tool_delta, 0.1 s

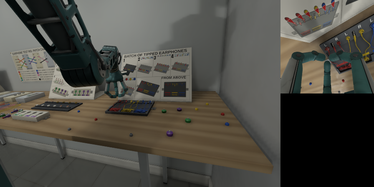R -148 214 658, 0 100 0, 20 0 -98, 12, tips 0 -14 137, 12 7 136, -12 7 136. Base. Camera 255, -3 30 95, 100 10 0

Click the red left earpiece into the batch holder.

R504481499500500484491t500505500i496498500m504498500 B500500500
